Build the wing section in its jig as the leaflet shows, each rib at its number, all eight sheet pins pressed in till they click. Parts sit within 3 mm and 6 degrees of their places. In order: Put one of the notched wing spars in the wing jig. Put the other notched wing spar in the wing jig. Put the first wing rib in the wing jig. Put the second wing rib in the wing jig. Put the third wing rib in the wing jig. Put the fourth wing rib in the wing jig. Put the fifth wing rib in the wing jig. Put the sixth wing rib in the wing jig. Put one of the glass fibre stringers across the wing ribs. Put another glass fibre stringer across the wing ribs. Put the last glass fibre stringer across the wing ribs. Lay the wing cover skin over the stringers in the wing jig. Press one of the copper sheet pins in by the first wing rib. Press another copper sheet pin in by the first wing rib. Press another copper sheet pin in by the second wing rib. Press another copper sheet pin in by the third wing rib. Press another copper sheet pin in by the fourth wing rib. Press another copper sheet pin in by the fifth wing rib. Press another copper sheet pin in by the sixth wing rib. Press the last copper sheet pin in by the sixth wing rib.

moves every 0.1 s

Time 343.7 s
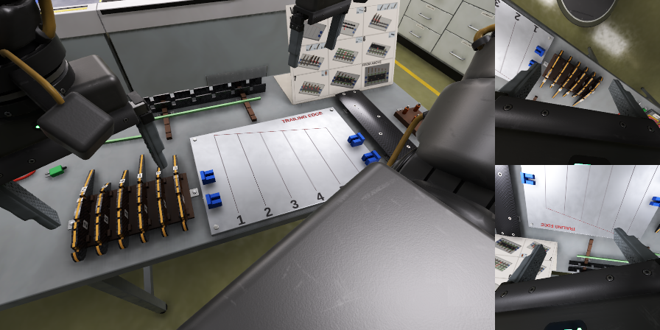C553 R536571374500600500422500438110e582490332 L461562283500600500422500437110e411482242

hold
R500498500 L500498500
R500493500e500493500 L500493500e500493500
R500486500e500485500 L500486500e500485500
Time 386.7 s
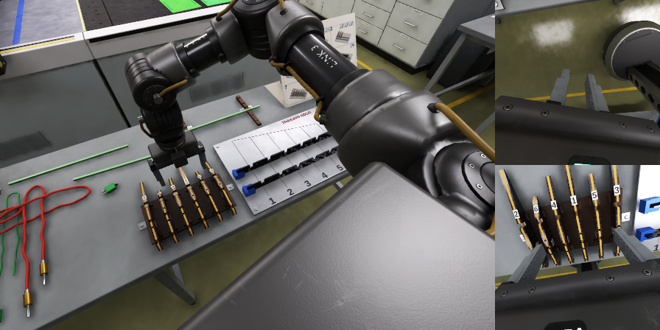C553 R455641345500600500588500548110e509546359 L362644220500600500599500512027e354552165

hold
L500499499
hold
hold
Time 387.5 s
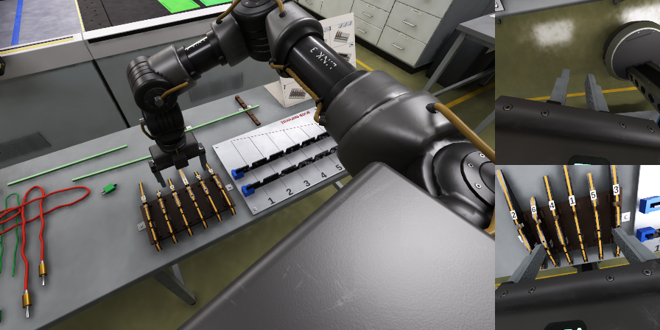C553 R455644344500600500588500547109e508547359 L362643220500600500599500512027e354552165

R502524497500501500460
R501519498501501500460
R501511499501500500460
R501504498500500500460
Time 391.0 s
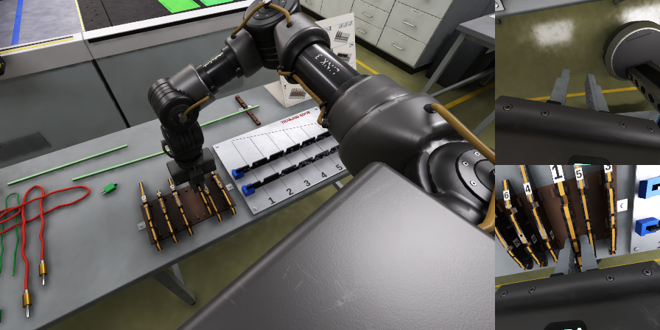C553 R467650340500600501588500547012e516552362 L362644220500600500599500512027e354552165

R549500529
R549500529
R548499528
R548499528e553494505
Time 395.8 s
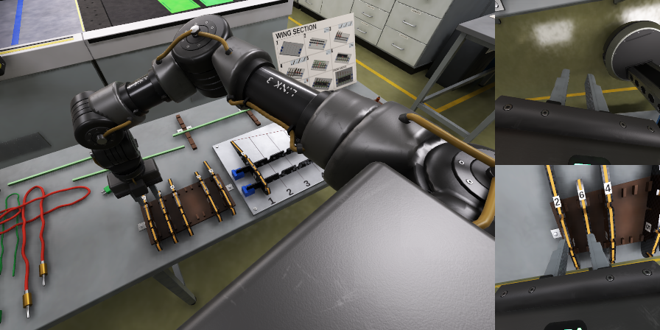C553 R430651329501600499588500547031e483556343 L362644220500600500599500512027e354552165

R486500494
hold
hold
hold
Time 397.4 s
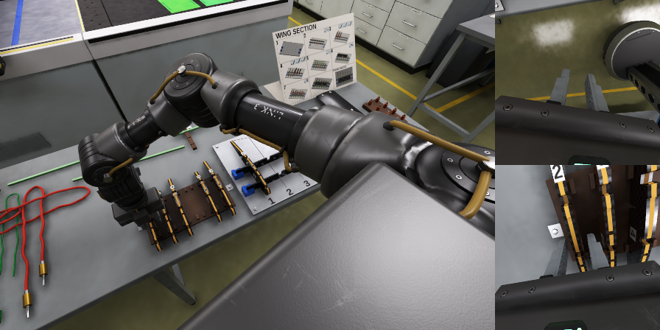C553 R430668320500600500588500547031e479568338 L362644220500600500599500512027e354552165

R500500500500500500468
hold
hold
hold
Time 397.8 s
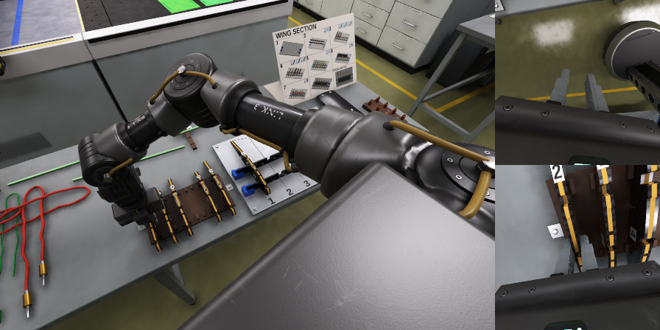C553 R430668320500600500588500547012e479568338 L362644220500600500599500512027e354552165

hold
hold
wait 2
R500482500
R502465501
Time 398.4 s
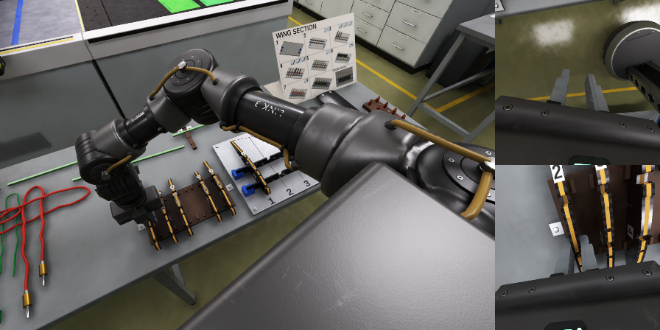C553 R430664320500600500588500547012e480567338 L362644220500600500599500512027e354552165

R510456506
R521459512
R535474520
R546491526
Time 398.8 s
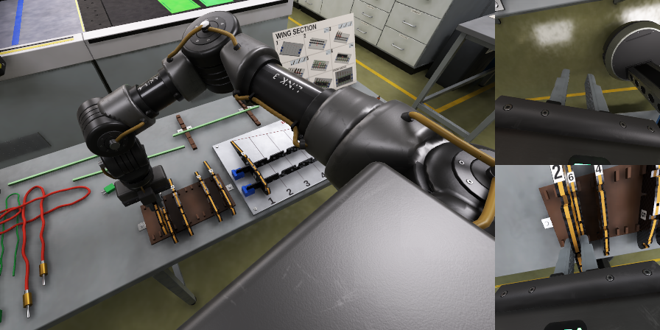C553 R441650326500600500588500547012e488556347 L362644220500600500599500512027e354552165

R551499529e545492532
R551499529
R550500527
R551500528
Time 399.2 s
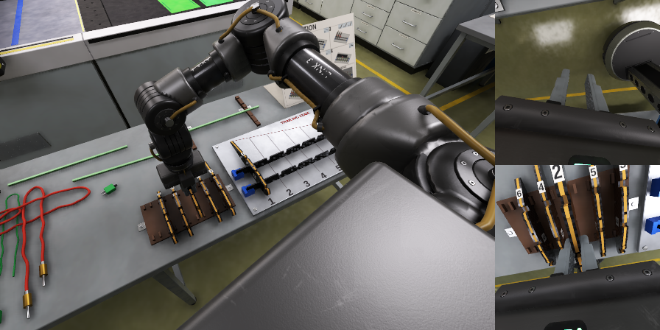C553 R461651338500600500588500547012e508554359 L362644220500600500599500512027e354552165

R550499528
R551499529
R551500528
R550500528e553494509
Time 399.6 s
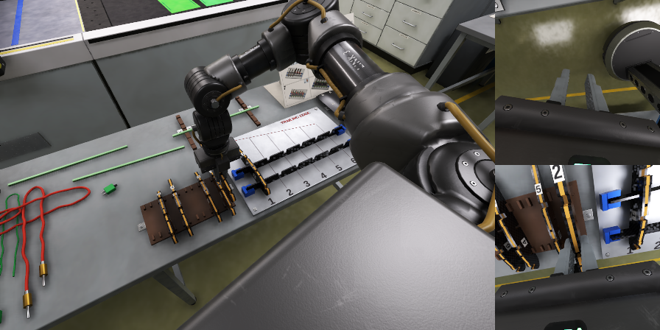C553 R483650349500600500588500547012e531553366 L362644220500600500599500512027e354552165

R550500528
R550499528
R550499528
R550500528
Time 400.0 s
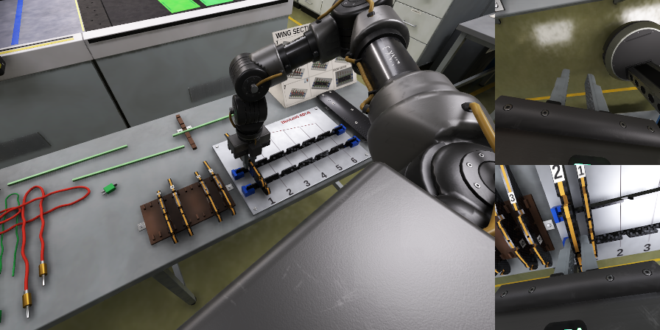C553 R504650361500600500588500547012e554551367 L362644220500600500599500512027e354552165

R551501528
R547503526e546499492
R534512519
R520520512
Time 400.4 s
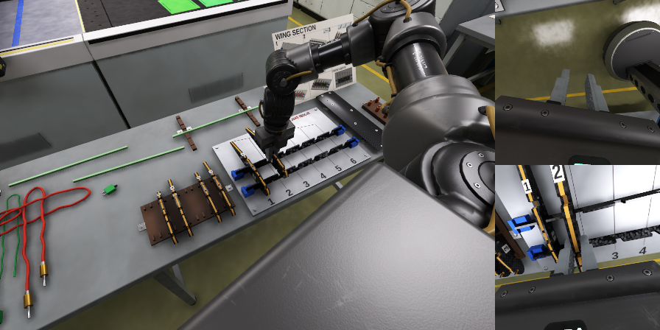C553 R521655371500600500588500547012e571553364 L362645220500600500599500512027e353552165

R508516505
hold
hold
R500499499
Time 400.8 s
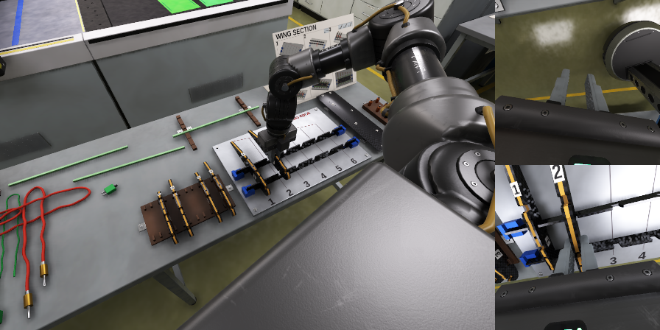C553 R522657371500600500588500547012e573555364 L362645220500600500599500512027e354552165

hold
hold
R500505500
R500510500
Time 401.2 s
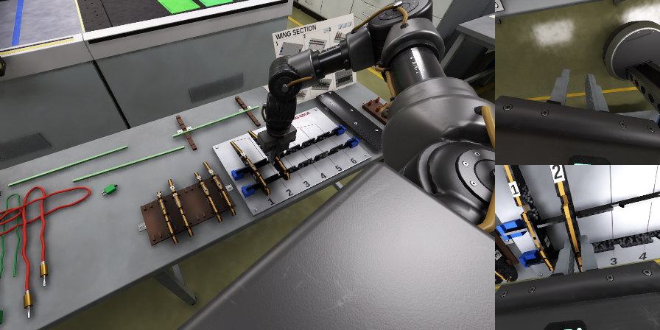C553 R522659371500600500588500547012e573555364 L362645220500600500599500512027e354552165

R501512499
R500512500
R500512500
R500512500
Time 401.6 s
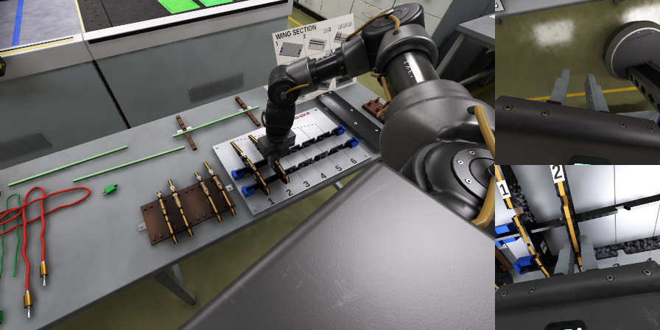C553 R522664371500600500588500547012e571558364 L362645220500600500599500512027e354552165

R500511500
R500511500
hold
R500502499
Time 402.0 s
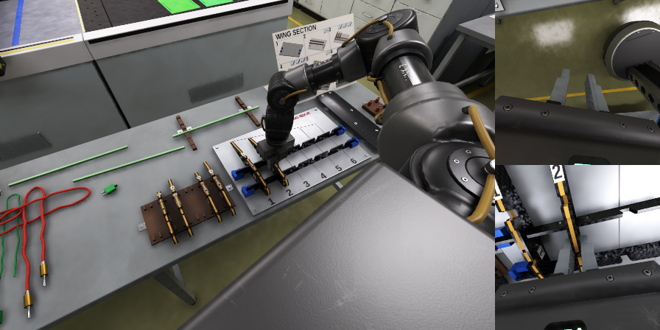C553 R522668371500600500588500547012e570561364 L362645220500600500599500512027e354552165

hold
hold
R500500500500500500520
hold
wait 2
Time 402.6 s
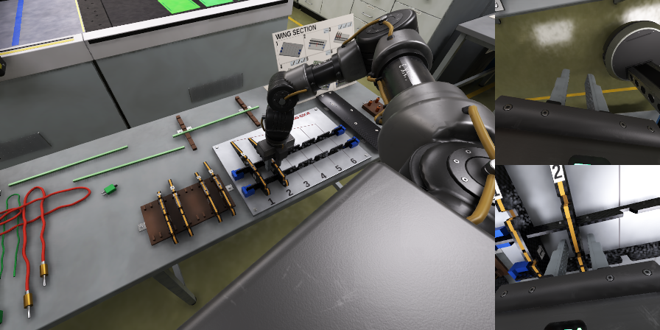C553 R522668371500600500588500547032e570561364 L362645220500600500599500512027e354552165

R500497500
R500482500
R497466499
R484461493
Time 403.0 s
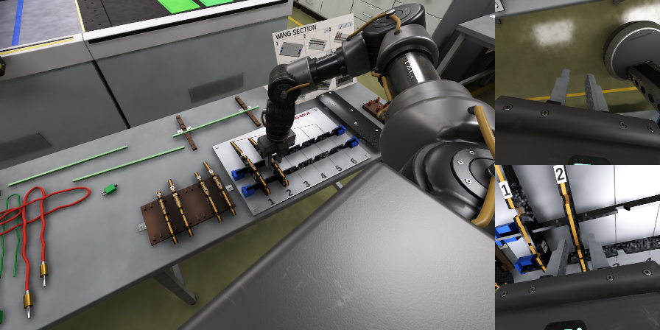C553 R522661371500600500588500547032e572557364 L362645220500600500599500512027e354552165

R469467487e477482505
R455482483e459489508
R447494481e449496508
R444500479e443502505
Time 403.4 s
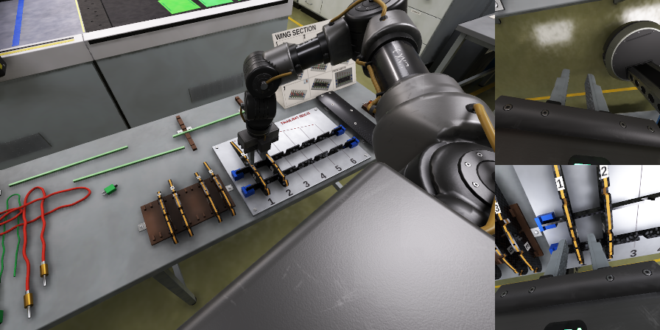C553 R505652365500600500588500547032e558553367 L362645220500600500599500512027e354552165

R445501479e445502503
R446500479e445503499
R449500479e447503495
R460500484e460500496
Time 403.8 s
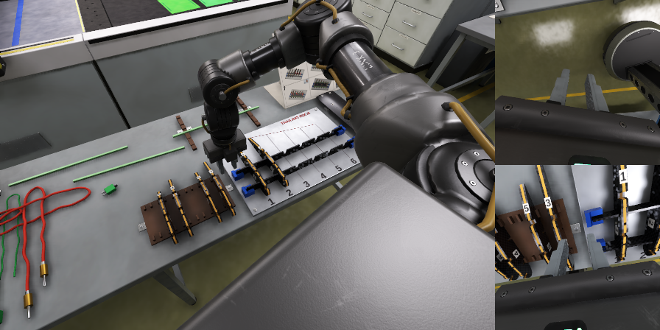C553 R482652356501600500588499547032e534554367 L362645220500600500599500512027e354552165

R475500490
R489500496
hold
hold
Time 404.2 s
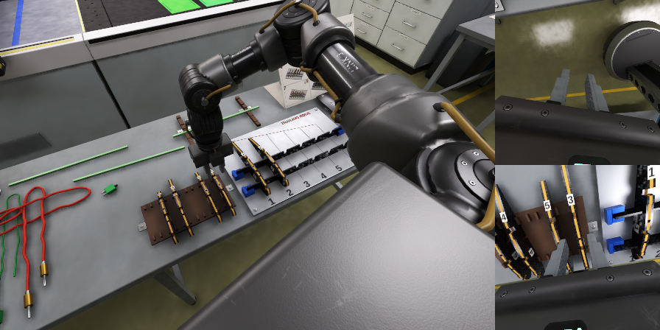C553 R476652354501600500588499547032e527554365 L362645220500600500599500512027e354552165

hold
R505505490
R510512480
R511522480
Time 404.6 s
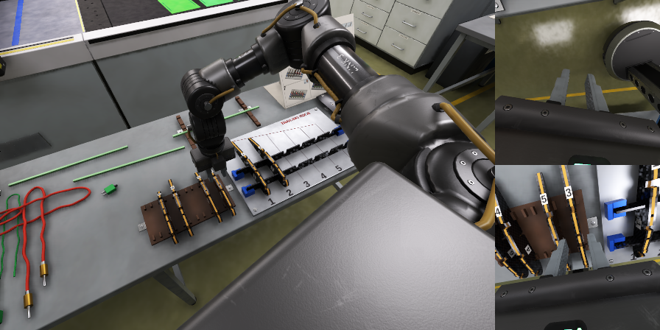C553 R478654350500600500588500547032e528556365 L362645220500600500599500512027e354552165

R508528488
R504527494
R501521498500500501500
R500517500
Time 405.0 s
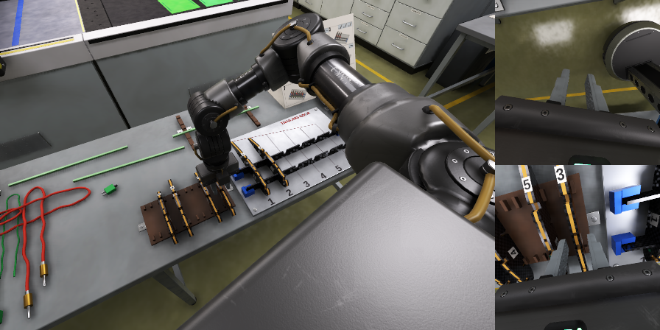C553 R479665346500600500588500547032e528564365 L362645220500600500599500512027e354552165

R500515500
R500509500
hold
hold
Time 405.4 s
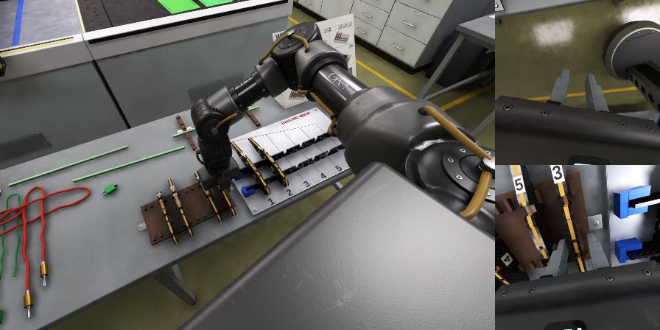C553 R480669346500600500588500547032e528567365 L362645220500600500599500512027e354552165

R500499500500500500468
hold
hold
hold
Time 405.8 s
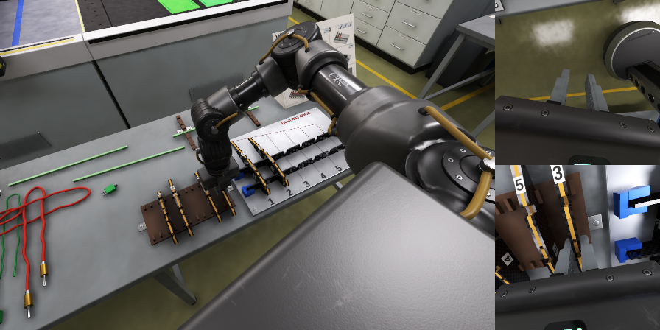C553 R480669346500600500588500547012e528567365 L362645220500600500599500512027e354552165

hold
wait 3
R500484500
R501466501
R509456505e514467505
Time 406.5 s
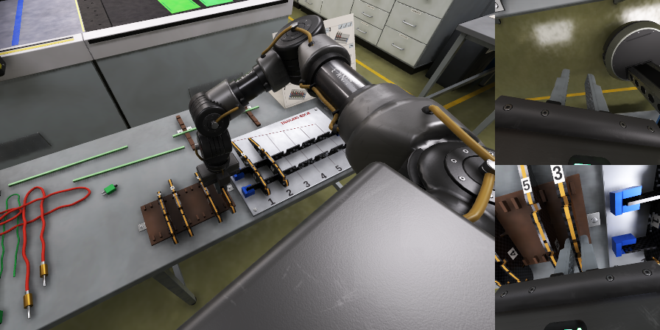C553 R480662346499600500588500547011e529562365 L362645220500600500599500512027e354552165

R520460510
R533474519
R543490526
R549499529
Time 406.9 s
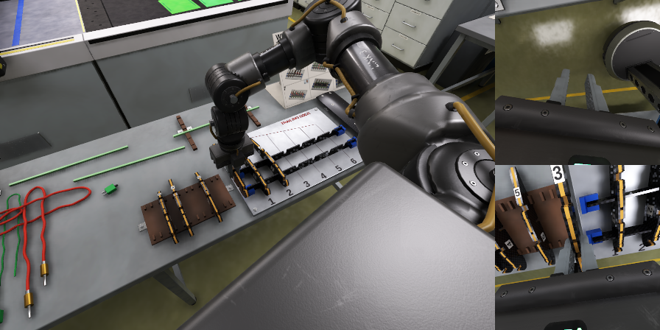C553 R492651354500600500588500547011e544554368 L362645220500600500599500512027e354552166

R549500529
R549500528e550496495
R548499527
R548499527
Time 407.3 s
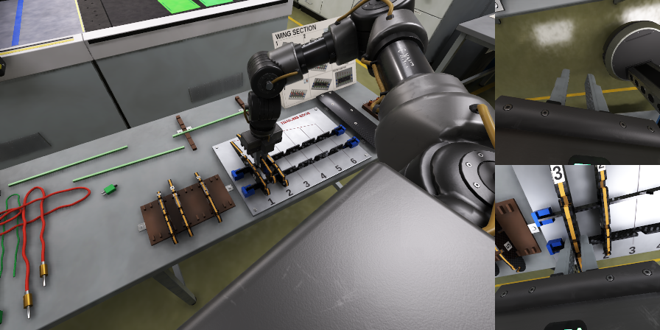C553 R512651365499600500588500547011e566552365 L362645220500600500599500512027e354552165

R548500528
R549501529
R546503527
R533512519
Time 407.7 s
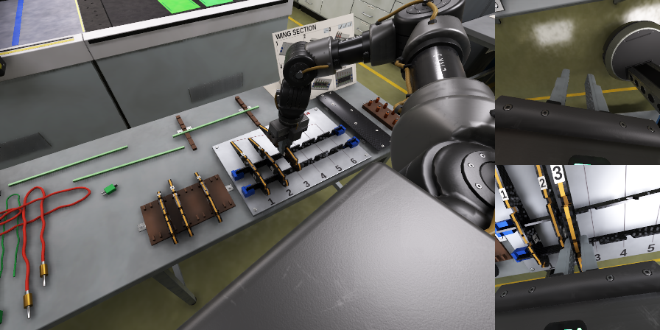C553 R532652377499600500588501547011e583553360 L362644220500600500599500512027e354552165

R519519511e507506498
R507515505
hold
hold
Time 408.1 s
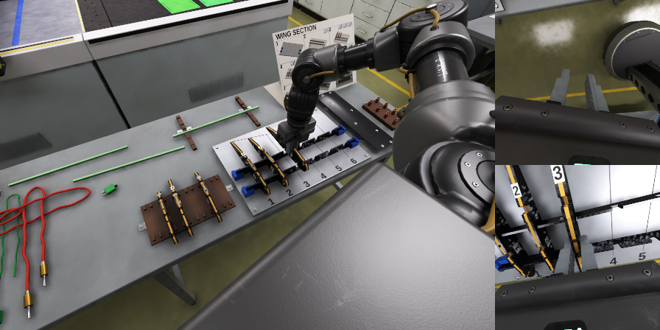C553 R538657380500600500588500547011e585555359 L362645220500600500599500512027e354552165

R500499499
hold
hold
R500505500
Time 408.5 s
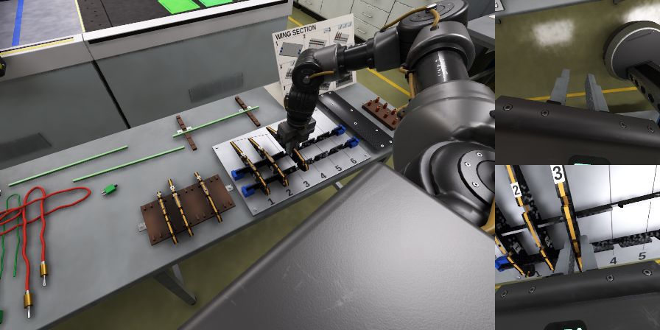C553 R537657380500600500588500547011e585555359 L362645220500600500599500512027e354552165

R500510499
R500512499
R500511500
R500511500
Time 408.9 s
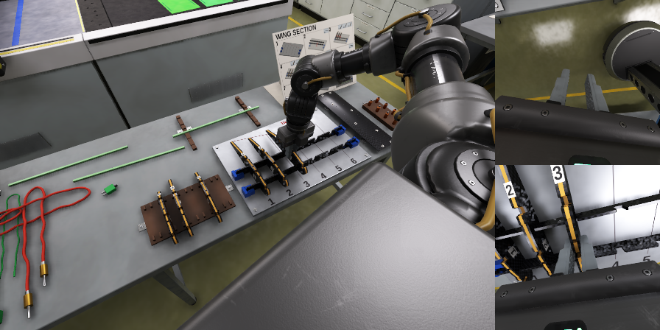C553 R538662380500600500588500547011e584557360 L362645220500600500599500512027e354552165

R500512500
R500512500
R500510500
R500506500
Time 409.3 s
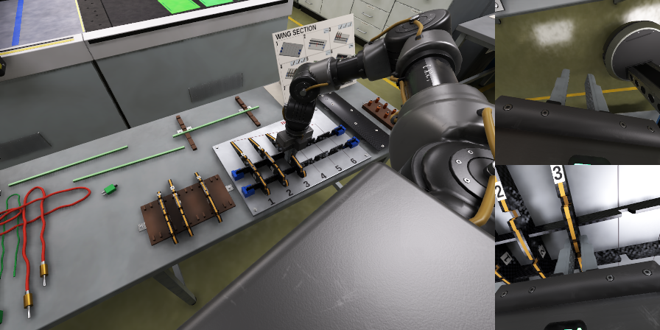C553 R538667380500600500588500547011e582560360 L362645220500600500599500512027e354552165

hold
hold
R500500499500500500520
hold
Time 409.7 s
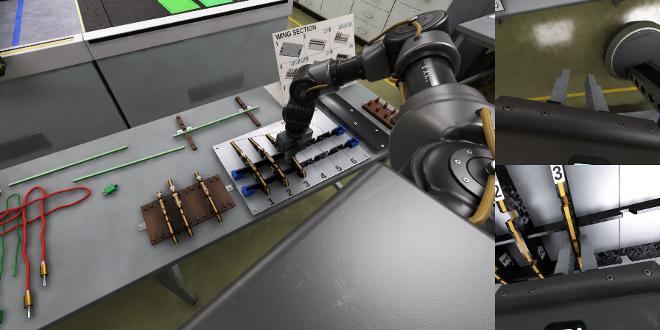C553 R537667379500600500588500547017e582560360 L362645220500600500599500512027e354552165

hold
hold
hold
hold
R500491500
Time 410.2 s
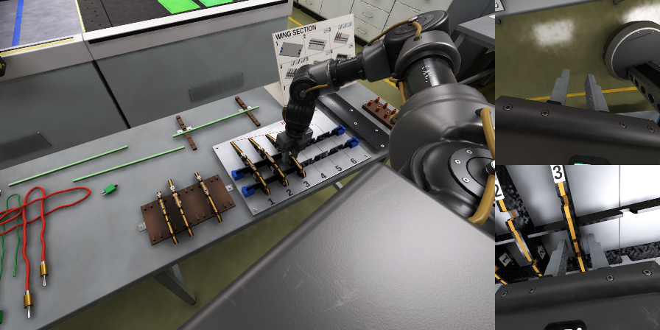C553 R538667379500600500588500547031e582560360 L362645220500600500599500512027e354552165

R500474500
R492463497
R479463490
R465473484
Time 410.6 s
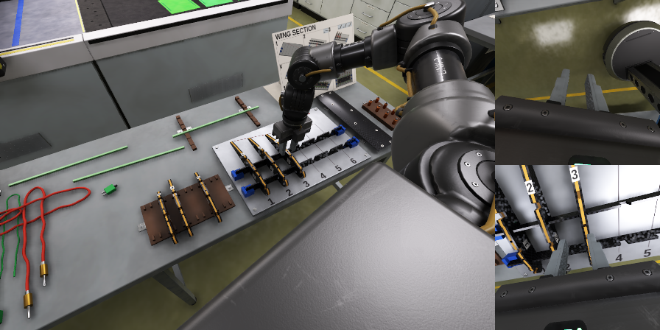C553 R532653377499600501588500547031e583555360 L362645220500600500599500512027e353552165

R455487479
R449498477
R448501476
R448500476e449498510
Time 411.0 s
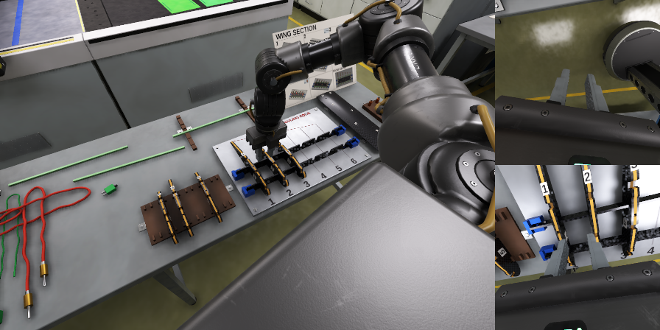C553 R511652368500600500588500547031e568554365 L362645220500600500599500512027e354552165

R449500476
R448500476
R449500476
R448500476
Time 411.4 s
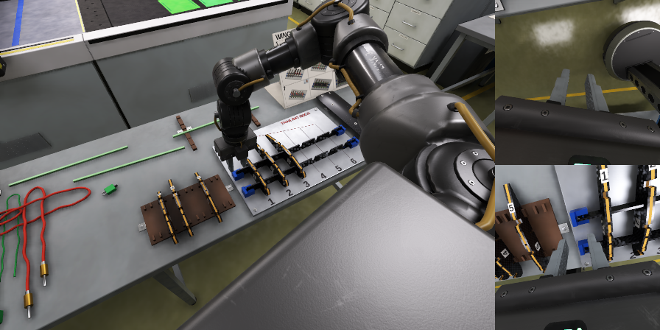C553 R489652358500600500588500547031e545555367 L362645220500600500599500512027e354552165

R449500476
R449500476
R449499476e446500489
R449500476
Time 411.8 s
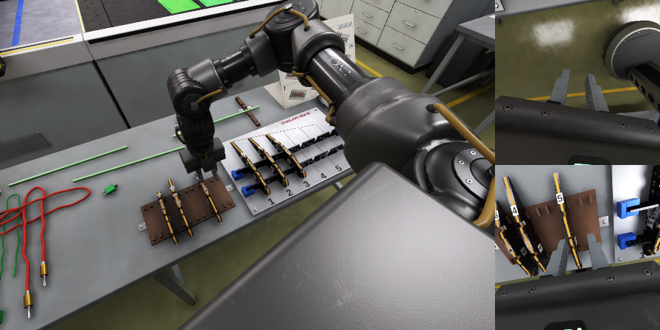C553 R468652348500600500588500547031e523556364 L362645220500600500599500512027e354552165

R449500477
R453500478
R460500481
R471500486
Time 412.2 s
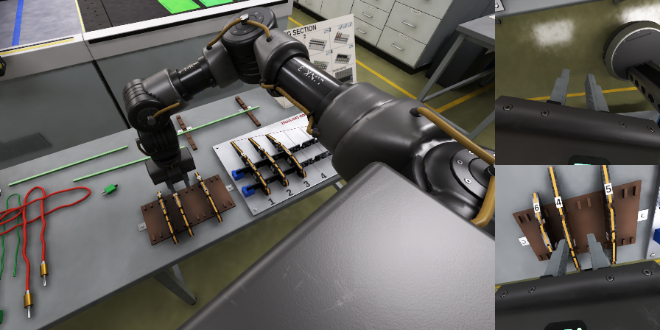C553 R449652340500600500588500547031e504557357 L362645220500600500599500512027e354552165

R482500492
R492500497
R498500499
hold
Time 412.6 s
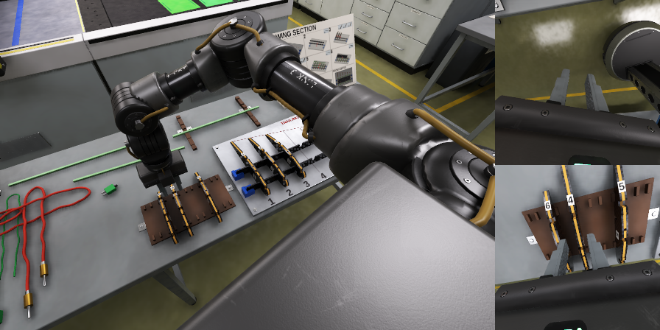C553 R446652338500600500588500547031e499558354 L362645220500600500599500512027e354552165

hold
hold
R506505490
R511512480
R511522480
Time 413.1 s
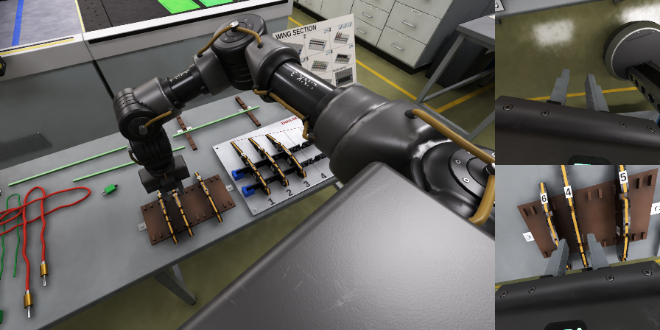C553 R448654334500600500588500547031e499560354 L362645220500600500599500512027e354552165

R507528487
R504527494
R501521499
R500517500e497508497
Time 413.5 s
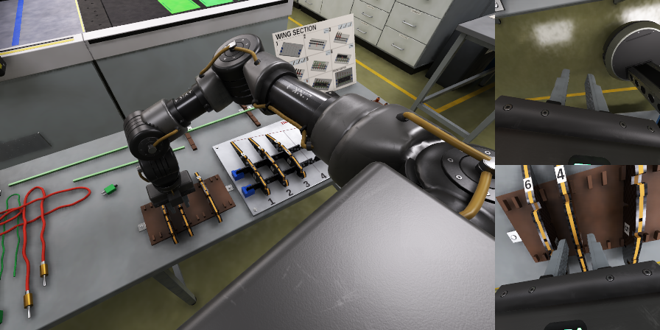C553 R450665331500600500588500547031e499568353 L362645220500600500599500512027e354552165

R500514500
R500509500
hold
hold
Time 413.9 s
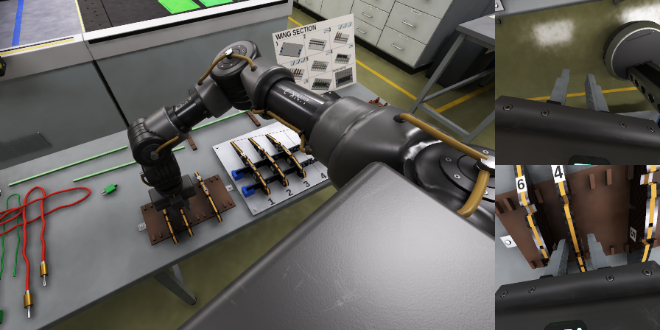C553 R450669331500600500588500547031e498570352 L362645220500600500599500512027e354552165

R501500500500500500468
hold
hold
hold
hold
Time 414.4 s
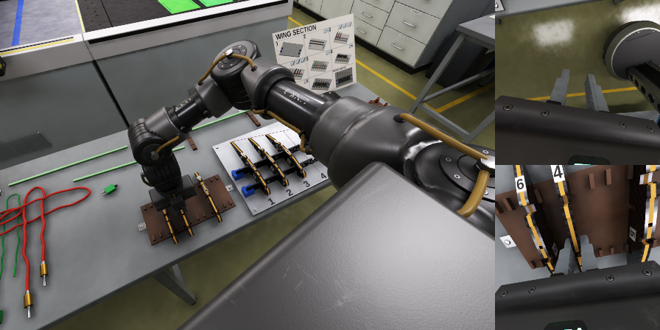C553 R450669331500600500588500547012e498570352 L362645220500600500599500512027e354552165

hold
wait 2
R500482500
R501465501
R510456506
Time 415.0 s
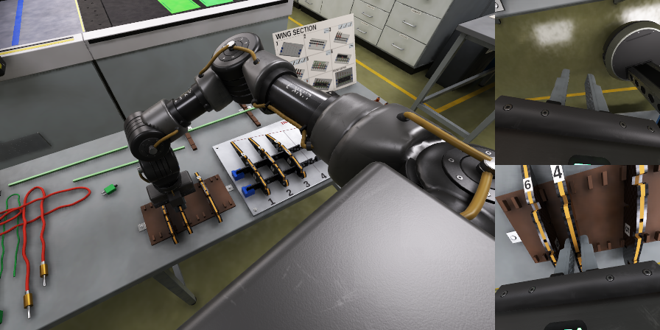C553 R450662331500600500588500547011e499565354 L362645220500600500599500512027e354552165

R522460512
R535474520
R546491526
R551499528
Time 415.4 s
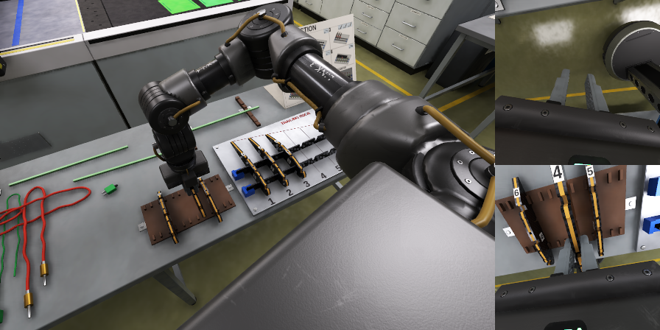C553 R463651338500600500588500547011e514557361 L362645220500600500599500512027e354552165

R551500529e552494517
R551500528
R549499527
R550499528
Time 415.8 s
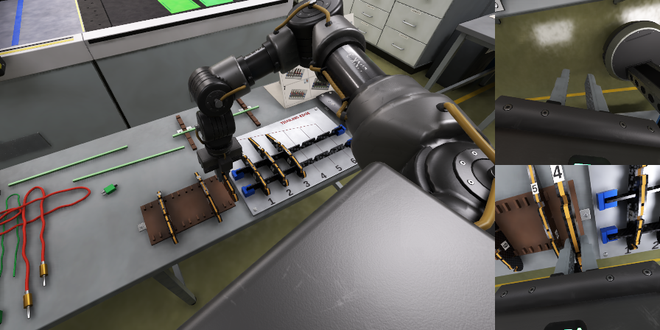C553 R484651350500600500588500547011e536555367 L362644220500600500599500512027e354552165

R550500529
R551501528
R551500528e553495496
R551499528
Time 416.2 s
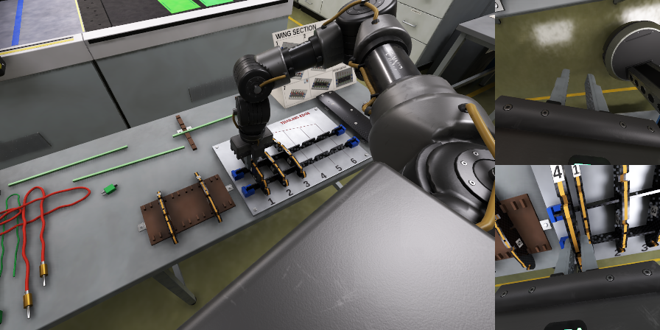C553 R506651361500600500588500547011e559554366 L362644220500600500599500512027e354552165

R550499528
R550500528
R551500529
R550500528
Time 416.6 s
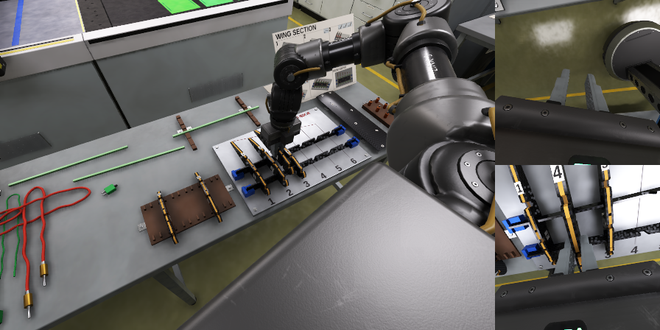C553 R527651373500600500588500547011e580554361 L362645220500600500599500512027e354552165

R551499528e535498484
R550500528e530499485
R548503527e525500487
R535512519
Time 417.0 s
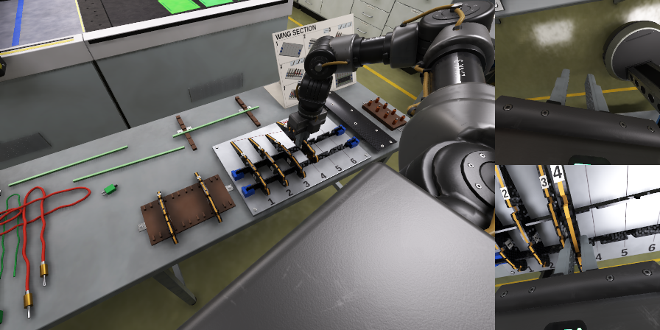C553 R548652385500600500588500547011e593554355 L362645220500600500599500512027e354552165

R520519512
R508516505
hold
hold
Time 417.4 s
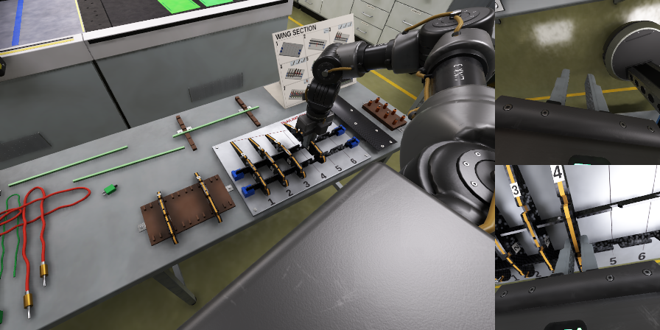C553 R553658388500600500588500547011e594556355 L362645220500600500599500512027e354552165

hold
hold
hold
R500505500
